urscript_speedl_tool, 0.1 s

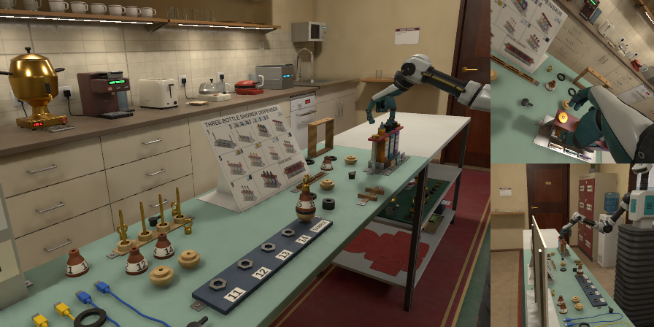R 489 256 1317, 0 100 0, -72 0 70, 51, tips 15 14 124, 23 80 125, 6 80 126, -10 40 66, -22 40 59. Base. Camera 459, -1 29 96, 100 3 0

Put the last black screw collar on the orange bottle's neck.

speedl(in_tool([0.067, -0.010, 0.021, -0.02, -0.03, -0.11]), a=5)
rq_move(121)
set_thumb([0.000, 0.000, 0.000])
set_index([0.000, 0.000, 0.000])
set_middle([0.000, 0.000, 0.000])
set_ring([0.000, 0.000, 0.000])
set_little([0.000, 0.000, 0.000])
set_base([0.000, 0.000, 0.00])
